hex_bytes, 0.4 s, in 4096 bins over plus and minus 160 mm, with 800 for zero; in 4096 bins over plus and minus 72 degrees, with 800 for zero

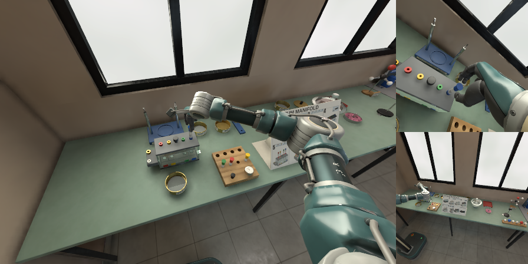R -38 479 500, -4 100 4, -28 -5 96, 32, tips 15 24 124, 24 70 125, 7 70 126, -10 40 66, -21 39 59. Base. Head -12 46. Camera 702, 0 72 69, 100 0 0

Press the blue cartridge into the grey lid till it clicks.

80480579B800800800C8F7FF8558068007A78077FF7937FA800800800800800800800800800800800
